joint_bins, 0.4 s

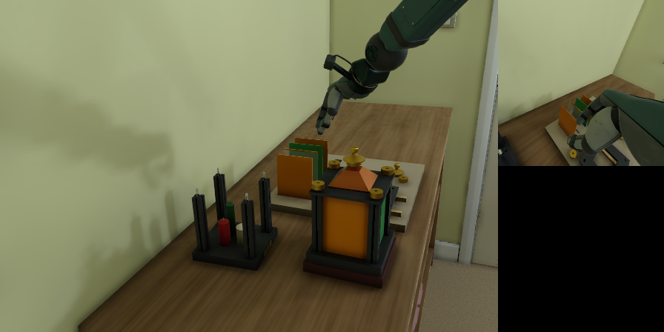R joints 80 31 102 3 41, 207 -630 1030, 43 -17 -89, -37 -93 0, 12, tips 15 27 124, 15 66 126, 6 43 74. Torso joints 662. Base. Camera 664 258 1353, -28 -88 -38, -94 33 -6

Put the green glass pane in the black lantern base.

138 164 96 99 172 34 128 128 128 128 128 128 128 128 128 128 128 128 128
